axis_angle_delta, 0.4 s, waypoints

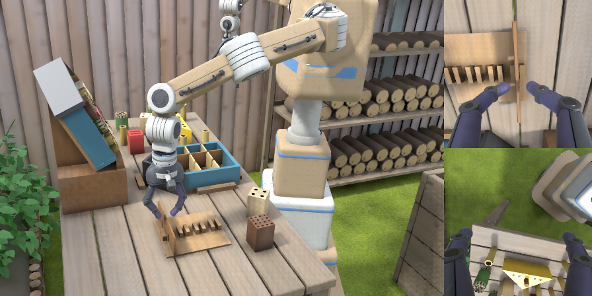R 300 -332 192, 0 0 -100, -58 82 0, 126, tips 0 -74 146, 0 74 147. L 416 516 85, 0 0 -100, 91 41 0, 22, tips 0 20 146, 0 -19 147. Base. Camera 244 1413 715, 3 -90 -44, -100 -6 4

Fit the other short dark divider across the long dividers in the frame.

right position: 0.0 0.0 0.0; index: 0.0 0.0 0.0
left position: 0.0 -0.1 -1.9; rotation: -0.95 -0.32 0.00 0.5; gripper: 1.1; thumb: 0.0 -0.6 0.0; index: 0.0 0.6 0.0
base: 0.0 0.0 0.0
